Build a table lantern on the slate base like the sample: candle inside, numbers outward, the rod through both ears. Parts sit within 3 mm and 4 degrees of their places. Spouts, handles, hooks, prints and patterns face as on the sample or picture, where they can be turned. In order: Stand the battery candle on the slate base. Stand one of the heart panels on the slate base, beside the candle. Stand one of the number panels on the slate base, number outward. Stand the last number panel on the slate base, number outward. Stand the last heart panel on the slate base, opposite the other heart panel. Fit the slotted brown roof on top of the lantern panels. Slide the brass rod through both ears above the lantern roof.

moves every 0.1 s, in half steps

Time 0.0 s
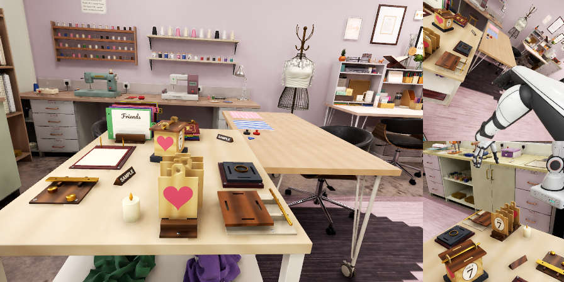C518 R582525308500600500522500597136t521485675i530648677m506649678r482650673l460647646e494439231

R504502497
R503502499 B502504503
B506513511
B512526522
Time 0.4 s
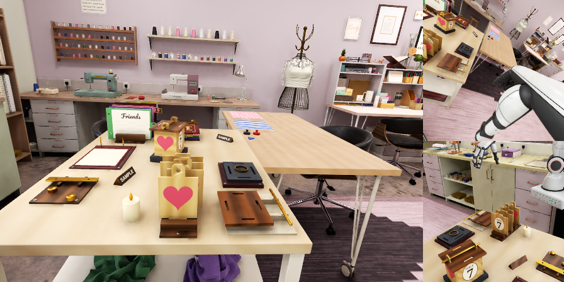C518 R578525312499600501520499598136t521484675i530648677m506649678r482650673l460647646e492439232

B517538532
B521547539
B523553544
B524555547
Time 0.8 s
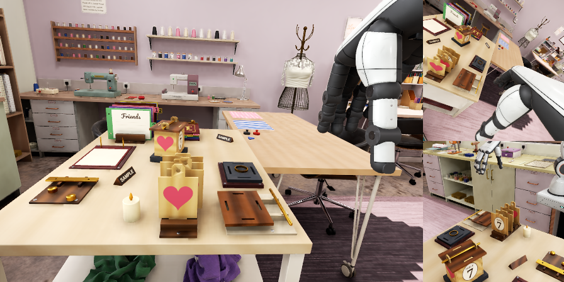C518 R551525332499600500510500600136t521484675i530648677m506649678r482650673l460647646e473439244

B523555547
B522551544
B519544538
B515534529
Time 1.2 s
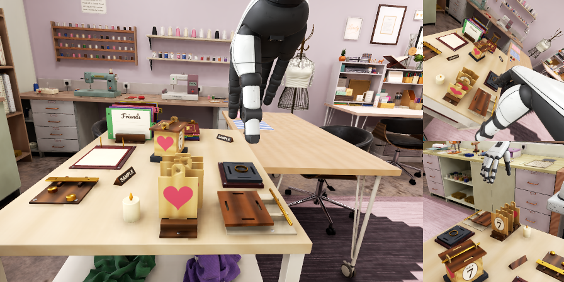C518 R512525355500600500496500600136t521484675i530648677m506649678r482650673l460647646e449439256

B509521518
hold
hold
hold
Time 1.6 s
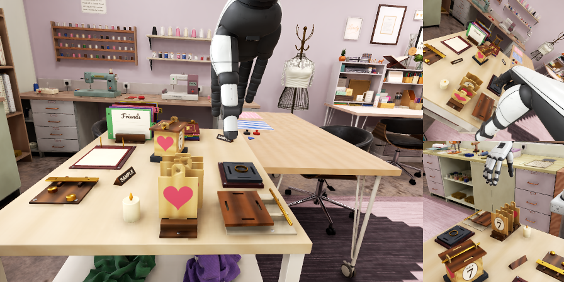C518 R507525357500600500494500600136t521484675i530648677m506649678r482650673l460647646e444439258

hold
hold
hold
hold
hold
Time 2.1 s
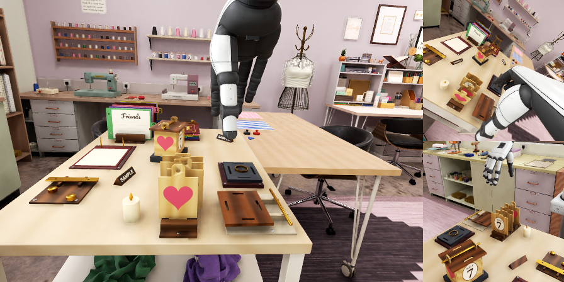C518 R506525357500600500494500600136t521484675i530648677m506649678r482650673l460647646e444439258

hold
Ri501500500r500489502l500498501
Ri502500500m502500500r500447494l502472509
Ri503500500m503500500r502413457l508428497
Rr504429429l510415458
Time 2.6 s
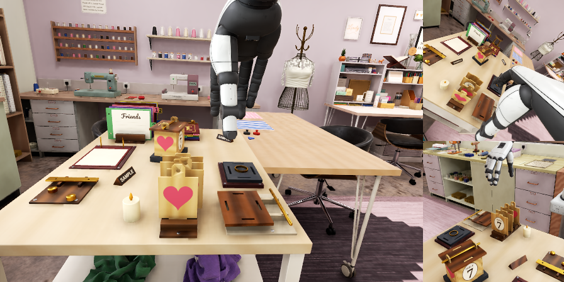C518 R506525357500600500494500600136t521485675i532648677m508649678r483588661l464609655e444439258

Rr502470434l506447433
Rr501496467l502485452
Rl500501478
Rr500500497l501500497
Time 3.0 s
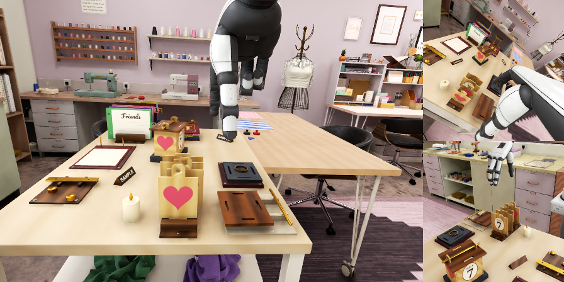C518 R506525357500600500494500600136t521484675i533648677m509649678r485557596l469555591e444439258

R503502499500496500500t500505501i501492501m500494500l501501496
R503500499500490500500t500511501i501486501m500489500
R488508503500484500500t500512501i500487500m500488500
R465524508500480500500t500513500i500489500m500488500
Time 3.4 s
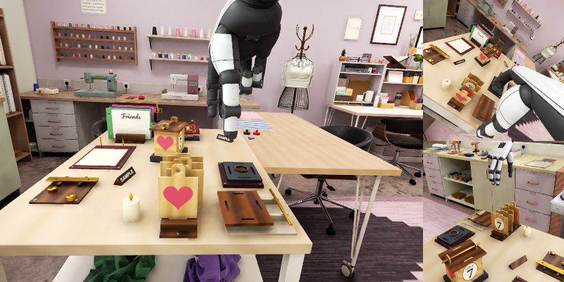C518 R505525357500600500487500599120t522495677i534634678m508639678r485557594l470556585e444439258

R443538513500482500500t500512500i500488500m500488500
R428546517499488502500t500512500i500488500m500488500
R415548520501492503500t500513500i500490500m500488500
R412546522502492501500t500505500i500495500m501495500
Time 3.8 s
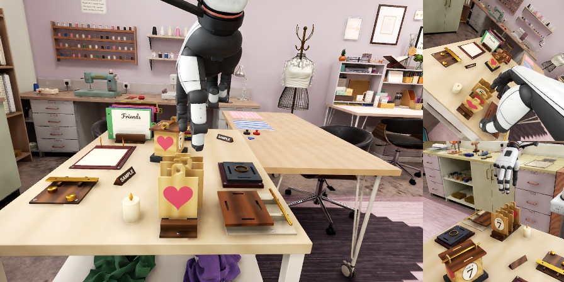C518 R489534361500600500476500597089t522511677i534620678m508623678r485557594l470556585e443439256

R414542523502492501500t500503500i500497500m501495500
R414542523502492501500t500501500m500498500l500500499
R419546521504486502500t500512500i500494500m500494499r500500497l500500497
R424554521503478504500t500501500i500499500m500499500r501500500l500500499
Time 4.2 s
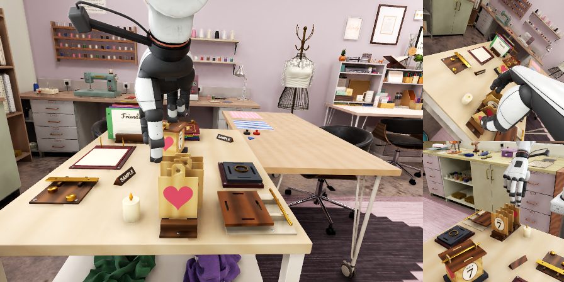C518 R470544366500600500469500595079t522516677i534616678m509618678r485557593l469556584e442439255

R436560518501472503500t500499500i500501500r500500501
R454562514501468503500i500503500m500501501
R469558510503466504500
R481554507503464504500
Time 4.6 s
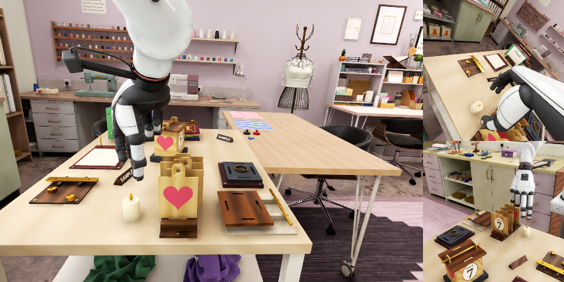C518 R459555369500600500450500587080t522516677i534617678m509618678r486557594l469556584e447439264

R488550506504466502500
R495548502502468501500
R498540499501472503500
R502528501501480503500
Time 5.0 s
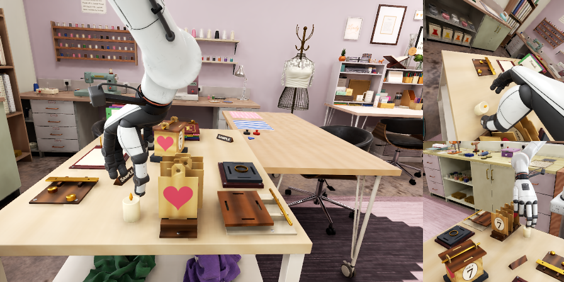C518 R456566370499600501428499570080t522516677i534617678m509617678r486557594l469556584e453441276

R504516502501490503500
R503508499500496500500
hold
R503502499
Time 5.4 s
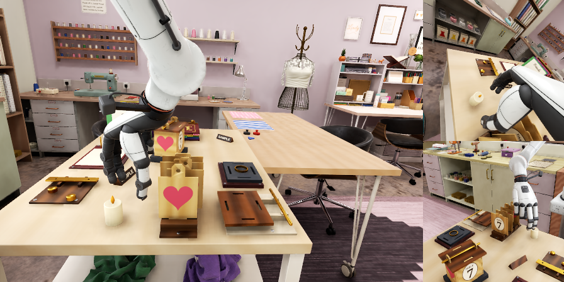C518 R456568370499600501425498566080t522516677i534617678m509617678r486557594l469556584e454442278

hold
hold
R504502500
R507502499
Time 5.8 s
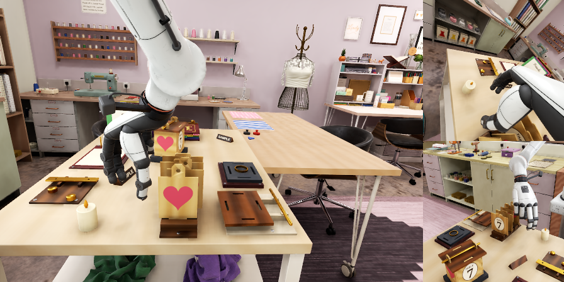C518 R456568370499600501425498566080t522516677i534617678m509617678r486557594l469556584e454442278

hold
hold
hold
R488500492500498500500t500506500i500494500m500494500
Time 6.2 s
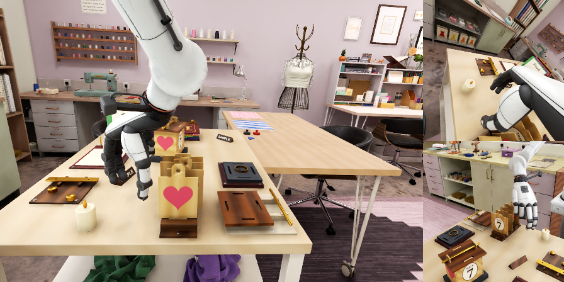C518 R456568370499600501425498566080t522516677i534617678m509617678r486557594l469556584e455442278

R470496484500496500500t500512500i500489500m500488500
R448492473500494500500t500512500i500488500m500487500
R434494467499492502500t500503500i500499500m500498499
R432496466499492502500t501512498i500494499m500494498r500500497l501500498
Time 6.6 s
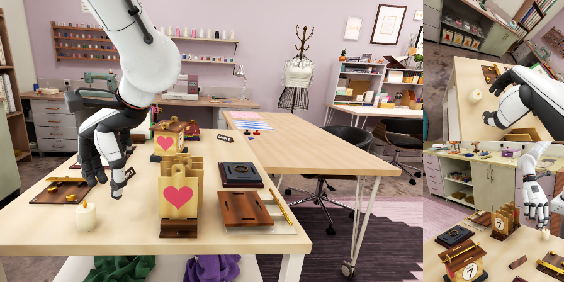C518 R444566364499600501422499562059t522527677i534607678m509606678r486557594l469556584e450440272

R438500468500494500500t500502500i500497500m500498500r501500500l501500500
R457508475501494503500t500502500i500498500m500498500r500500501
R478516485501494503500t500512498i499493499m500493499r500500498l500500499
R495512496t499499500i500500501m500500501r500500501l500500501
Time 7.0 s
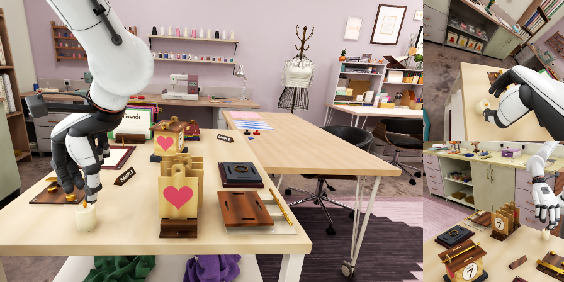C518 R435568359499600501419498559040t522538675i533599677m509599677r486557592l470556583e447439267

Ri500501501m500502501r500500501
Ri501504500
hold
R502504501t500500501i500499500m500499500
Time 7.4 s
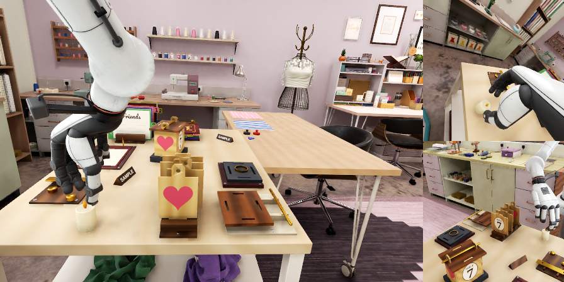C518 R435568360498600501419498559052t521530676i534603678m509603678r486557594l470556585e448439268

R504514500t501505500i500496500m500497499r500500499l500500499
R504526500t501502500i500499500m500498500r499500500l501500500
R504538500i500499500r499500500
R504546500i500501500r500500501
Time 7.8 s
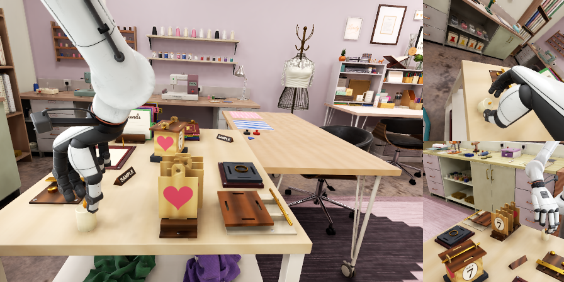C518 R435573360498600501419498559047t522533677i534601678m509601678r485557594l470556584e449440272

R503544499t500499500
R503534499500500500500
R503518499
hold
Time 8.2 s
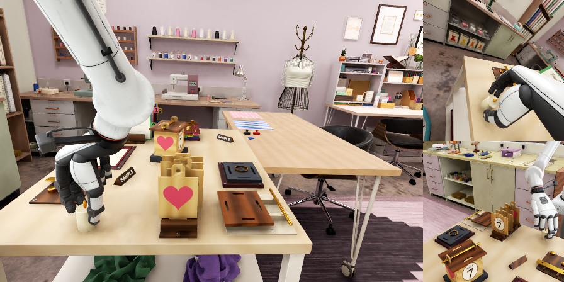C518 R435580360498600501419498559048t521532677i534601678m509601678r486557594l470556585e451441277

hold
Rt500503500i500497500m500497500
Rt500505500i500495500m500494500
Ri500495500
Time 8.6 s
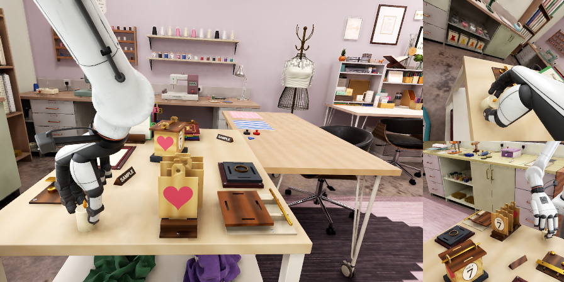C518 R435580360498600501419498559040t522535677i534598678m509597678r486557594l470556585e450441277

Rt500504500i500495500m500494500
Rt500504500i500495500m500494500
Rt500504500i500495500m500494500
Rt500499500i500495500m500499499
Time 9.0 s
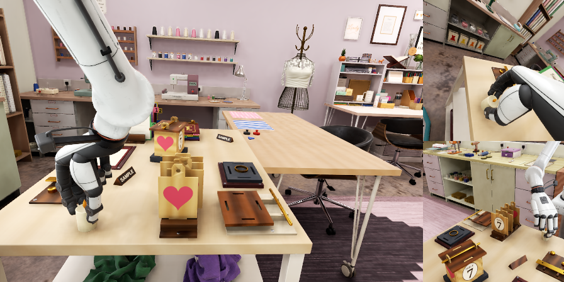C518 R435580360498600501419498559032t522538677i534592678m509592679r486557594l470556585e450441277

Ri500495500m500500499
Rt500504499i500499500m500497499r500500499
Rt501513498i499498499m500493499r500500497l500500497
Rt501514497i499497498m500493498r500500496l501500496
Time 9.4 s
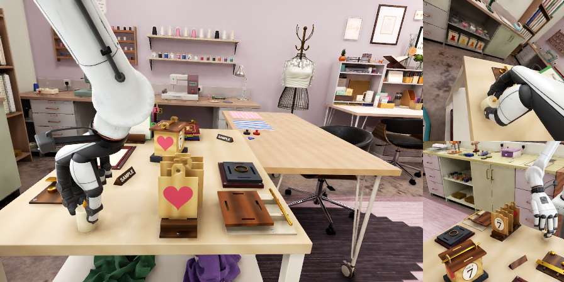C518 R435580360498600501419498559030t522539677i534590678m509591678r486557592l470556583e450441277

R503494499t501514497i499495498r500500496
R503482499t500514497m499492497r500500496l501501496
R502470501i499494499r500500496
R503466499r500501496l500501497
